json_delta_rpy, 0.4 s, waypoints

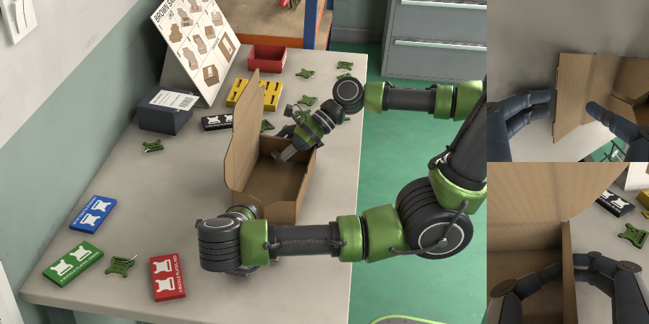R 522 -168 21, 75 -6 -66, -1 -100 7, 5, tips 0 -12 129, 12 11 130, -12 10 130. L 497 170 17, -1 -44 -90, -2 -90 44, 46, tips 0 32 129, 12 -30 131, -12 -30 131. Base. Camera 278 985 868, 21 -77 -60, -97 -26 -1

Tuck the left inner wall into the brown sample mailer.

{"right": {"position": {"x": -0.5, "y": 0.4, "z": -5.3}, "rotation": {"roll": -0.2, "pitch": -1.3, "yaw": -0.1}, "grip": 0.00, "thumb": {"thumb_x": 0.0, "thumb_y": 3.2, "thumb_z": -1.4}, "index": {"index_x": 0.0, "index_y": -3.6, "index_z": -1.2}, "middle": {"middle_x": 0.0, "middle_y": -3.8, "middle_z": -1.8}}, "left": {"position": {"x": 3.6, "y": -31.3, "z": 8.4}, "rotation": {"roll": -5.8, "pitch": 0.0, "yaw": 6.6}, "thumb": {"thumb_x": 0.0, "thumb_y": 0.2, "thumb_z": 0.2}, "index": {"index_x": 0.0, "index_y": 0.5, "index_z": -0.6}, "middle": {"middle_x": 0.0, "middle_y": 0.5, "middle_z": -0.6}}}
